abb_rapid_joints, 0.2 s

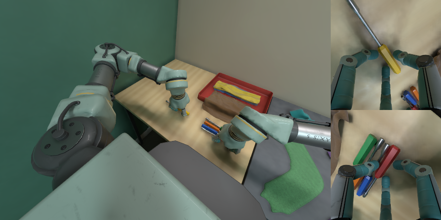R joints 92 17 -100 126 -143 105 75, 411 -20 19, 29 1 -96, -95 -6 -29, 32, tips 0 -24 147, 21 12 146, -21 12 146. L joints 91 54 -99 132 -142 96 51, 436 233 19, 30 0 -95, 95 0 30, 33, tips 0 24 147, 21 -12 147, -21 -12 147. Torso joints 255. Base. Camera 84 50 486, 49 41 -77, 64 -77 0
T_ROB_R: MoveAbsJ [92.4,16.7,-99.8,125.7,-143.0,104.6,74.6], vmax, fine, tool0;
T_ROB_R: g_MoveTo 31.7;
T_ROB_R: Set_thumb [0.0,-23.6,146.5];
T_ROB_R: Set_index [20.8,12.2,146.2];
T_ROB_R: Set_middle [-20.7,11.8,146.5];
T_ROB_L: MoveAbsJ [90.7,54.5,-98.5,132.4,-141.6,96.4,51.1], vmax, fine, tool0;
T_ROB_L: g_MoveTo 32.7;
T_ROB_L: Set_thumb [0.0,24.3,146.8];
T_ROB_L: Set_index [21.1,-12.1,146.7];
T_ROB_L: Set_middle [-21.1,-12.2,146.7];
Set_torso [255.2];
Set_base [0.0,0.0,0.0];

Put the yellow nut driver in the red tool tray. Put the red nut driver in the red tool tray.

T_ROB_R: g_MoveTo 23.7;
T_ROB_R: Set_thumb [0.0,-18.6,146.5];
T_ROB_R: Set_index [17.8,10.2,146.2];
T_ROB_R: Set_middle [-16.7,9.8,146.5];
T_ROB_L: MoveAbsJ [90.7,54.5,-98.6,132.4,-141.7,96.3,51.1], vmax, fine, tool0;
T_ROB_L: g_MoveTo 23.7;
T_ROB_L: Set_thumb [0.0,19.3,146.8];
T_ROB_L: Set_index [17.1,-10.1,146.7];
T_ROB_L: Set_middle [-17.1,-10.2,146.7];
